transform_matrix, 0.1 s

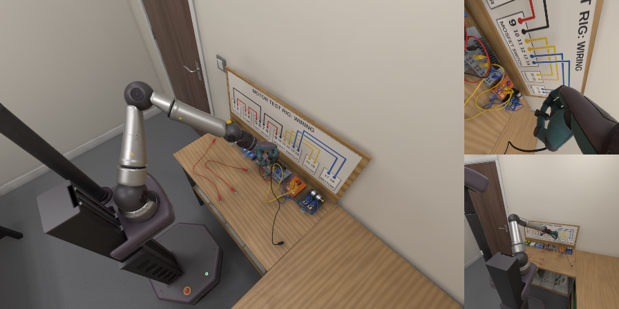R 586 -199 1096, -7 -68 -73, 99 -10 0, 2, tips 18 35 106, 18 58 108, 6 45 63, -10 43 56, -22 41 51. Base. Camera 174 -523 1862, 33 50 -80, 78 -62 -7
matrix: 0.073 0.995 -0.069 0.586 0.727 -0.101 -0.679 -0.199 -0.683 -0.001 -0.731 1.096; gripper: 0.002; thumb: 0.018 0.035 0.106; index: 0.018 0.058 0.108; middle: 0.006 0.045 0.063; ring: -0.010 0.043 0.056; little: -0.022 0.041 0.051
base: 0.000 0.000 0.000

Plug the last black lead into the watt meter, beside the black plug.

matrix: -0.096 0.990 0.106 0.611 0.668 0.143 -0.730 -0.125 -0.738 0.001 -0.675 1.061; gripper: 0.000; thumb: 0.018 0.040 0.103; index: 0.019 0.053 0.105; middle: 0.006 0.045 0.062; ring: -0.010 0.043 0.057; little: -0.021 0.041 0.052
